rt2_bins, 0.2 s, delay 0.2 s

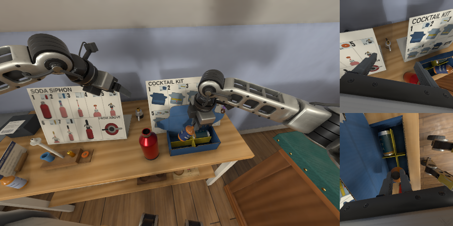R 424 -64 191, 9 4 -100, -95 -30 -10, 19. L 462 257 309, 56 -15 -82, -25 -97 0, 95. Base. Camera 120 9 567, 69 8 -72, 11 -99 0

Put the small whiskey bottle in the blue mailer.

0 132 129 116 154 121 133 255 128 128 128 128 128 128 34 128 128 128
